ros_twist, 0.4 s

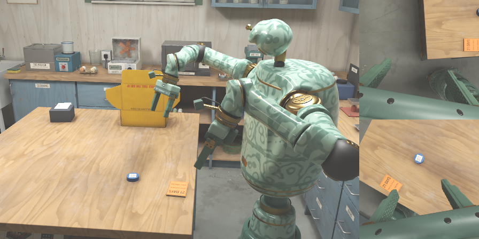R 470 -172 278, 33 17 -93, 49 -87 1, 84. L 377 328 313, 38 -13 -91, -45 -89 -7, 106. Base. Camera 568 1227 764, -12 -93 -35, -99 12 2

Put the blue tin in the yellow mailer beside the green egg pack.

right_twist: {linear: {x: 0.118, y: 0.037, z: -0.195}, angular: {x: -0.12, y: 0.11, z: 0.85}}
right_gripper: {position: 0.084}
left_twist: {linear: {x: 0.032, y: -0.197, z: -0.127}, angular: {x: 0.19, y: 0.14, z: -0.68}}
left_gripper: {position: 0.106}
cmd_vel: {linear: {x: 0.000, y: 0.000}, angular: {z: 0.000}}
